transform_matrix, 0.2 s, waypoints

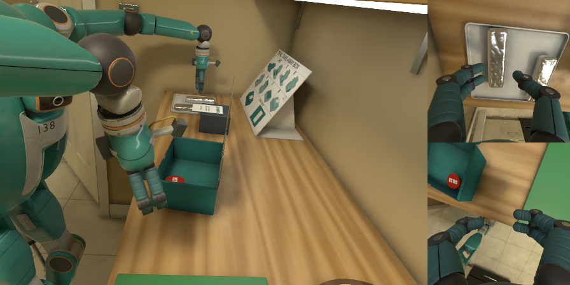R 428 -232 152, 18 25 -95, 42 -89 -16, 45, tips 0 -32 130, 12 30 131, -12 30 130. L 458 645 73, 3 0 -100, 13 -99 1, 48, tips 0 33 146, 12 -32 147, -12 -32 146. Base. Camera 516 -632 466, 2 89 -46, 99 3 11
right matrix: 0.888 0.422 0.181 0.428 0.372 -0.893 0.253 -0.232 0.269 -0.158 -0.950 0.152; gripper: 0.045; thumb: 0.000 -0.032 0.130; index: 0.012 0.030 0.131; middle: -0.012 0.030 0.130
left matrix: 0.991 0.129 0.033 0.458 0.129 -0.992 -0.002 0.645 0.033 0.006 -0.999 0.073; gripper: 0.048; thumb: 0.000 0.033 0.146; index: 0.012 -0.032 0.147; middle: -0.012 -0.032 0.146
base: 0.000 0.000 0.000

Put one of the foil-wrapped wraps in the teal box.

right matrix: 0.888 0.422 0.182 0.428 0.372 -0.893 0.254 -0.233 0.269 -0.158 -0.950 0.152; index: 0.012 0.031 0.131; middle: -0.012 0.030 0.131
left matrix: 0.991 0.129 0.035 0.458 0.129 -0.992 0.001 0.644 0.035 0.004 -0.999 0.073; index: 0.012 -0.032 0.146
